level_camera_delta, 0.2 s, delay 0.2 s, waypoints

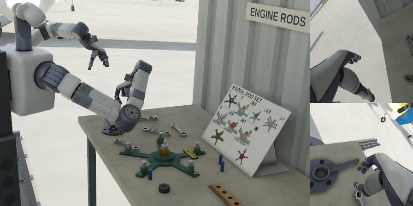R -137 678 1995, 0 100 0, -83 0 56, 32, tips 15 23 124, 24 71 126, 6 70 125, -10 40 66, -22 39 59. L -282 528 2153, 0 100 0, -70 0 -71, 96, tips 15 12 123, 21 -106 124, 4 -106 125, -13 -107 122, -28 -104 102. Base. Camera 796, 1 32 95, 100 -3 0

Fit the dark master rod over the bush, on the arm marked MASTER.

R488506488500479500499t500499500i500499499m501500500r500500499l501500499 L500500500 B500499500
